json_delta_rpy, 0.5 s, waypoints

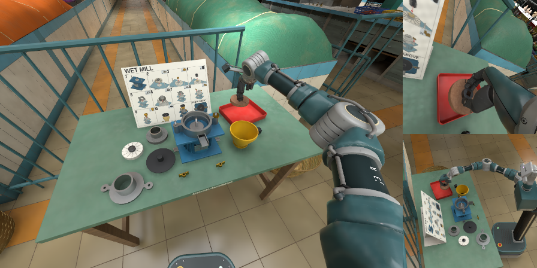R 753 -237 157, 0 0 -100, 97 -23 -1, 23, tips 16 25 124, 24 62 125, 6 65 126, -10 43 56, -22 41 51. Base. Head -3 47. Camera 134 -9 571, 67 -4 -74, -6 -100 0

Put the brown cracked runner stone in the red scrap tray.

{"arm": {"position": {"x": 22.3, "y": -28.8, "z": -70.5}, "rotation": {"roll": -0.5, "pitch": -0.4, "yaw": -2.5}, "grip": 0.09, "thumb": {"thumb_x": 1.0, "thumb_y": 29.0, "thumb_z": -10.0}, "index": {"index_x": -2.2, "index_y": -12.9, "index_z": -4.3}, "middle": {"middle_x": 0.3, "middle_y": -16.0, "middle_z": -6.7}, "ring": {"ring_x": -0.1, "ring_y": 0.3, "ring_z": -0.2}, "little": {"little_x": 0.4, "little_y": 0.0, "little_z": 0.0}}, "base": {"forward": -0.2, "left": 0.1, "turn_left": 0.0}, "head": {"pan": -0.1, "tilt": 0.0}}
